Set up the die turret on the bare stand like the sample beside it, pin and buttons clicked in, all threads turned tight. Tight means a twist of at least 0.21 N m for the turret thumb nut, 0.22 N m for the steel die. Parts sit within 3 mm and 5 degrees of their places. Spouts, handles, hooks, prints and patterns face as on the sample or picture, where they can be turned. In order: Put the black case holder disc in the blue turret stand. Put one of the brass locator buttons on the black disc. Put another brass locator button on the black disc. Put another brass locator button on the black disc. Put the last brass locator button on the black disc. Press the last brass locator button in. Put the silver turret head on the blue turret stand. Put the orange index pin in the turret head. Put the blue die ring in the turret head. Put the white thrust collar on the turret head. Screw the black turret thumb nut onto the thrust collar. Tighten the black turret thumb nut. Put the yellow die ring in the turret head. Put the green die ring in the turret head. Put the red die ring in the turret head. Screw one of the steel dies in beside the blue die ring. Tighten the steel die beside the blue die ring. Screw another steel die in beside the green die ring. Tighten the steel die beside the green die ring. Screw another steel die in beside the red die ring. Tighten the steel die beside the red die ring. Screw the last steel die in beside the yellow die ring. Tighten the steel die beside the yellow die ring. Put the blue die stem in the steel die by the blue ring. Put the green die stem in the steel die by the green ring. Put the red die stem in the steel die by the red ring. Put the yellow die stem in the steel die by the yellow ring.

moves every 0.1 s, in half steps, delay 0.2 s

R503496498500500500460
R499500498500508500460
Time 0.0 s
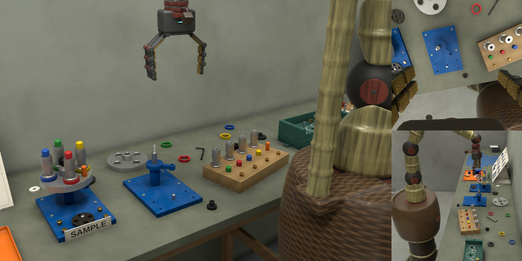C522 R487569521500600500590500544132e570452476

R491504501500522500460
R478514502500532500500
R462526503500534500460
R443538503501534502460
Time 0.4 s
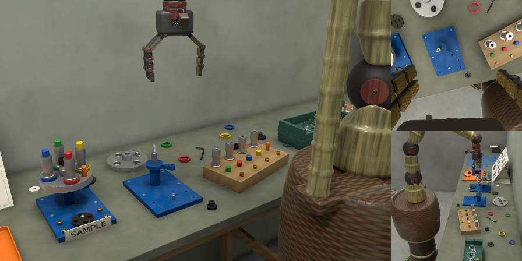C522 R485570522500600500594500534126e568453476

R429548504501534502460
R421552505501534502466
R416556506501532502500
R416556506501528502500
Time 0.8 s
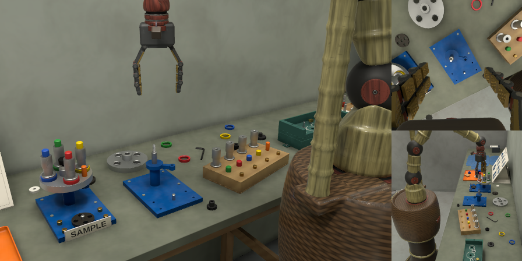C522 R472579523501600500600499509091e557458481

R418556504499528503500
R416556506499528503500
R416556506501526502500
R416558506502526503500
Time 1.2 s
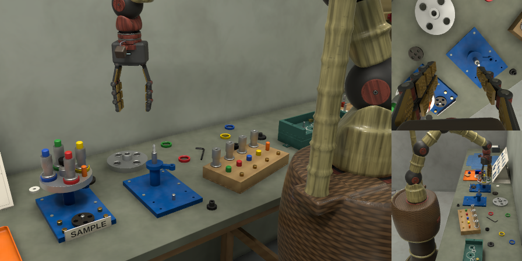C522 R451593524501600499599498484071e535472488

R416560506502526503500
R422564507500526504500
R426568506499528503500
R432572505501528502500
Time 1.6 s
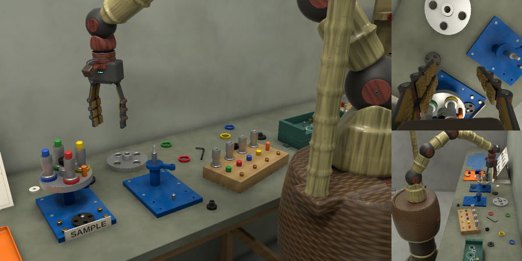C522 R433607525501600500594498465071e520488491

R437578504502528503500
R446586504502530503500
R454590503500530504500
R469588503500528504500
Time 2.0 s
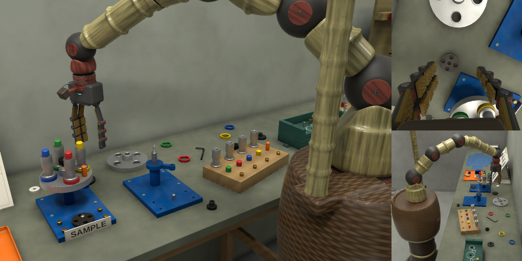C522 R419624527502600500584498446071e507507494

R482580502502526503500
R493560500501518502500
R500540500501510502500
R503516501
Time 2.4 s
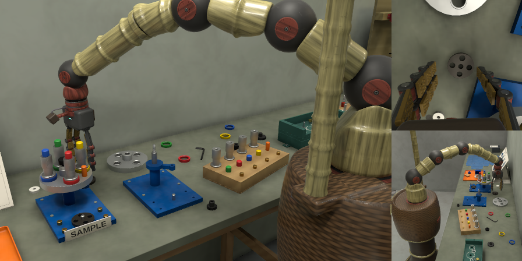C522 R414641527501600500574499432071e502519495

R504504500501502502500
hold
hold
hold
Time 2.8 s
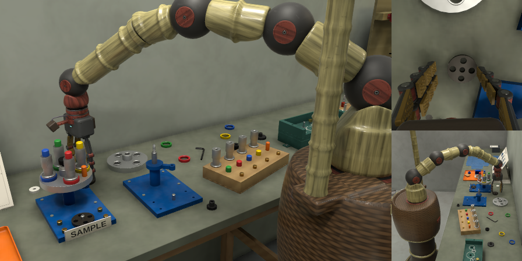C522 R414645527501600500571500430071e501524496

hold
R505494497
R506492498
R506492498
hold
R503496498
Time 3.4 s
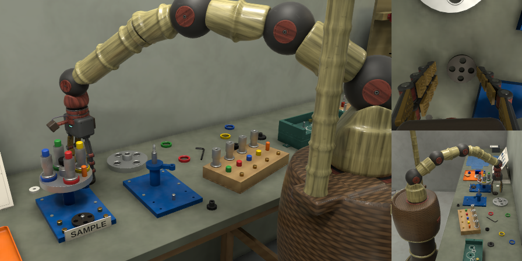C522 R414644527501600500572500430071e501523496

hold
R503496498
R507500493
R510506489498500501500
R510512489
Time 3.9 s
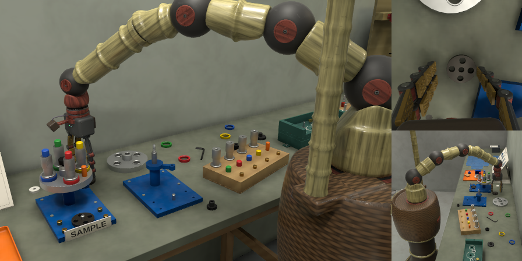C522 R414644527501600500572500430071e501523495

R507514493
R504514495
R503510498
R503504498
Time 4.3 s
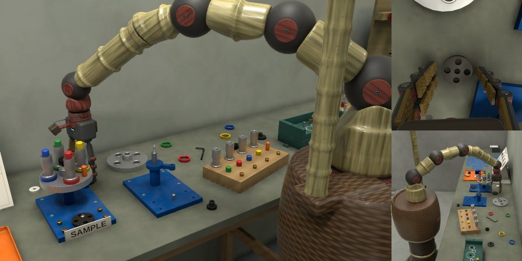C522 R415648525500600499572499430071e501524495

hold
hold
hold
R502496499500500500460
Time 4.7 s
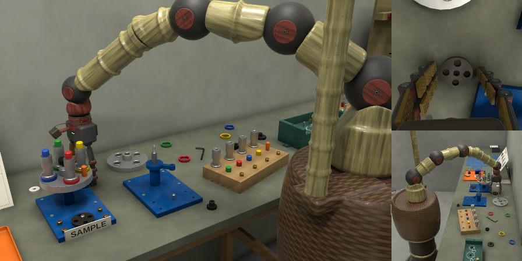C522 R415649525500600499572499430071e501524495

R502496499500500500460
R503496501500500500460
hold
hold
R503494498501500502460
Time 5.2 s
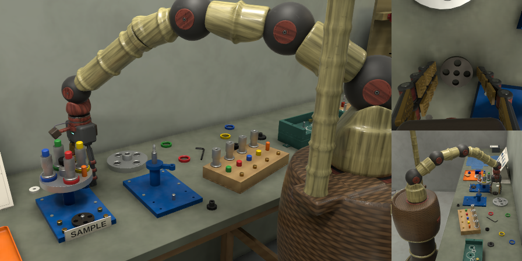C522 R415649525501600499572499430071e501525495

R503494498501500502460
R503494498500500500490
R503496498500500500490
R502496499500500500490
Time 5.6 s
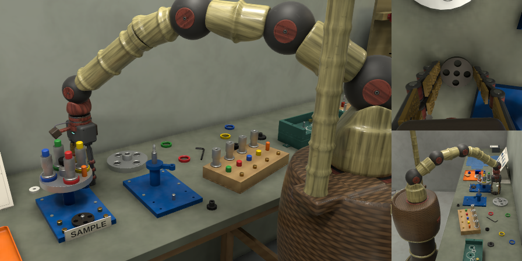C522 R415649525500600500572500430057e501524495

R502490499
R504482500
R504462500
R503440498
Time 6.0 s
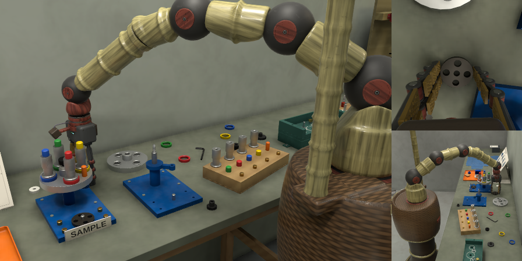C522 R415649525501600499572499430057e501524495

R503416498
R508400497
R517394494
R534398486500502500500
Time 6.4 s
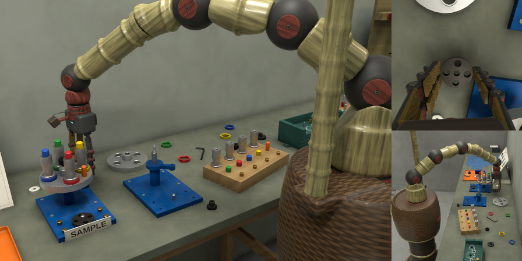C522 R416636525500600500572500430057e504513494

R553410476
R573428466499502498500
R586446460
R594464458499502498500
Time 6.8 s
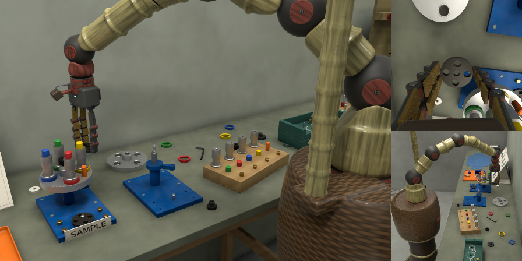C522 R422618522499600500571501429057e511499491

R598476457
R600480456
R600478456
R600482456499502498500
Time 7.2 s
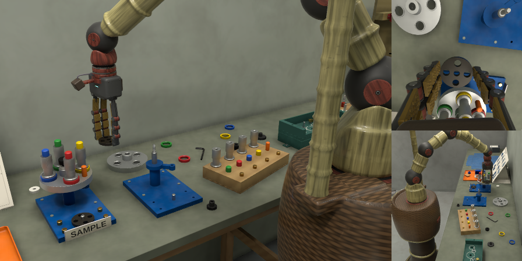C522 R440610514499600500570500429057e525482486

R600488456
R600498456
R595512457499502498500
R590534460
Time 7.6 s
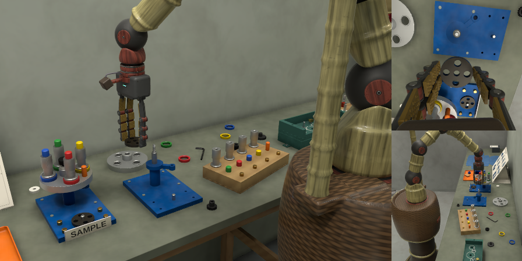C522 R461608505499600500569500428057e539470480

R579554464499502498500
R563574472
R544582480499502498500
R526582488
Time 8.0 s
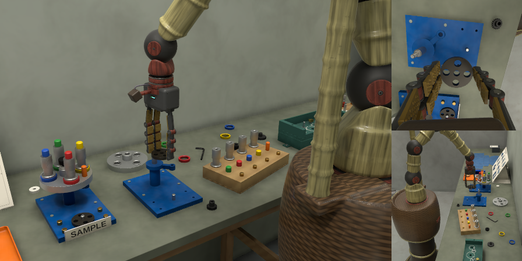C522 R481617496499600499568500427057e545468476

R515568493
R508544497
R506522498
hold
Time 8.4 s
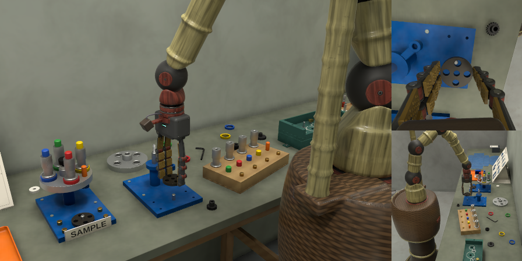C522 R486634494501600499568498426057e538475479

hold
R500496500
hold
hold
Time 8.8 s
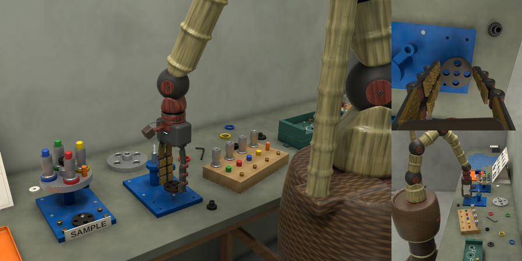C522 R486636494500600499568499426057e537476479

R502502503
R502508503
R502510503
R502510499
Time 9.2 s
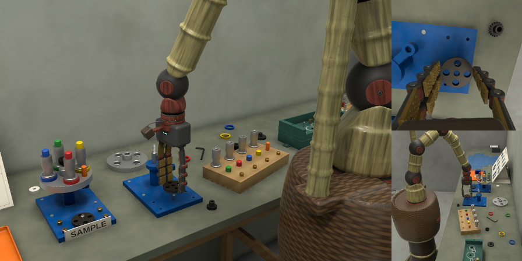C522 R486636494500600499568499426057e537476479

R503510498
R503512498
R503510501
R504508500
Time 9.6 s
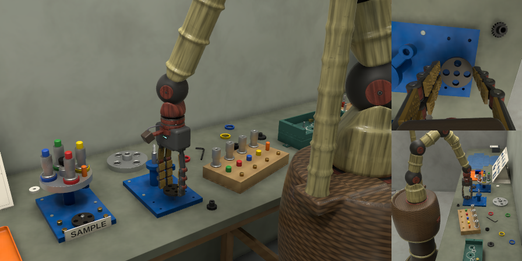C522 R486639494500600499568499426057e535478480

R504504500
R505506497
R502512499
R500516500
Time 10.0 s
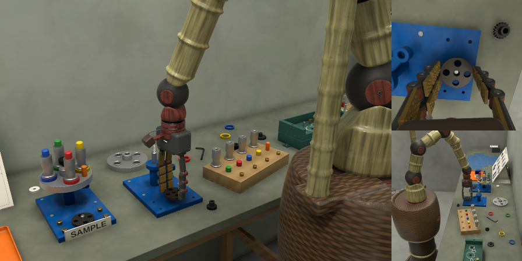C522 R486642494500600499568499426057e533480481

R500512500
R500504500
R502498499
hold
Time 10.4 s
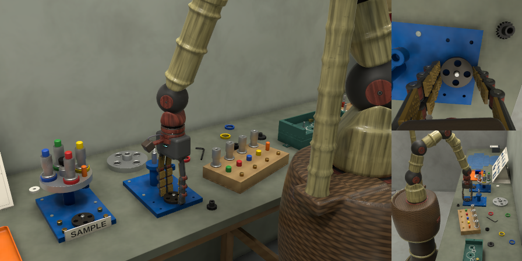C522 R486646494501600499568499426057e531483481

hold
R502496499500500500510
R502496499500500500509
hold
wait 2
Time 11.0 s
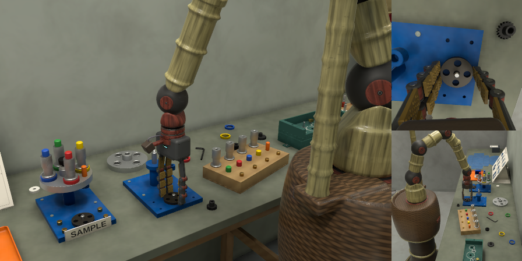C522 R486646494501600499568499426057e531483481

hold
hold
hold
R503494498
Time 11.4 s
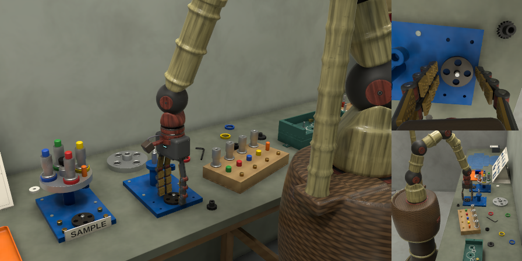C522 R486646494500600499568499426066e531483481

R503484498
R502474499
R503470501
R503476501
R502486499
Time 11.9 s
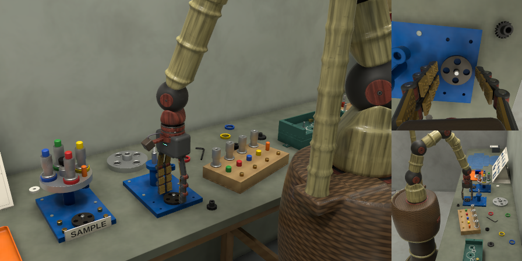C522 R486643494500600499568499426066e533480480

hold
hold
hold
R503484501501498502460
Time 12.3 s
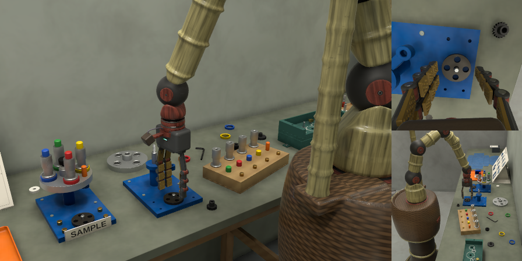C522 R486641494500600499568499426066e534479480

R504470500501494502460
R508448502500488500460
R518430505500484500500
R533418515500478500500
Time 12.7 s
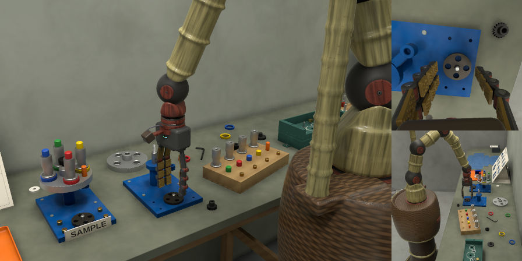C522 R486638495500600499569500428066e536477480

R553420524500472500460
R573438534500470500466
R588458542501470497500
R597480545501470497500
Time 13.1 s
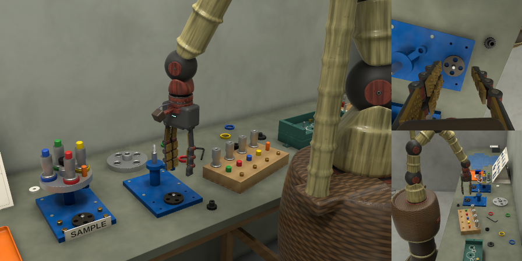C522 R494621498499600499581501442044e553465478

R597494545501472497500e541482519
R600508546502472499500
R597516545502470499500
R596528544502470499500
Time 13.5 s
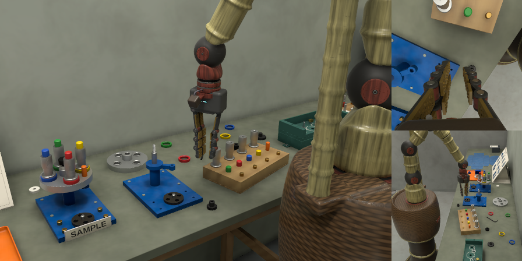C522 R513617508499600499592500460022e564460481

R589536541502468499500
R572548532501466497500
R549556521501468497500
R525548510502478499500
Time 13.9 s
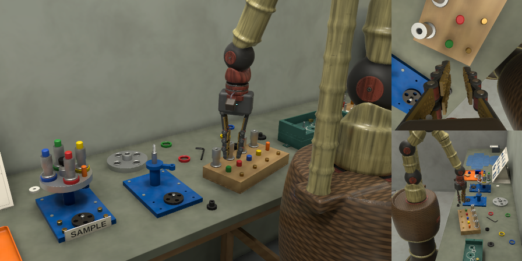C522 R532624517499600499598501482022e568462488

R511532503502488499500
R504512500
R504502500
hold
